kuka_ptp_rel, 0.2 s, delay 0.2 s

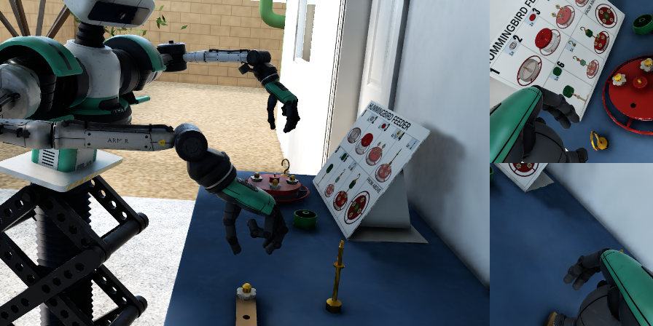R joints 86 75 -80 103 84 -47 3, 559 -302 91, 6 3 -100, 90 44 7, 40, tips 15 19 124, 24 74 125, 6 74 125, -10 40 66, -21 39 59. L joints 72 97 -56 115 97 -57 -1, 464 384 165, 1 0 -100, -94 35 -1, 34, tips 15 -22 125, 23 -71 126, 6 -72 126, -10 -40 66, -21 -39 60. Torso joints 215. Base. Camera 729 -1071 463, -24 93 -27, 96 26 7

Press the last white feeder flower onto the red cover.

R: PTP_REL {A1 -0.52, A2 0.30, A3 -0.08, A4 -0.64, A5 0.63, A6 0.56, A7 -1.10}
R: GRIP(40.6)
L: GRIP(33.8)
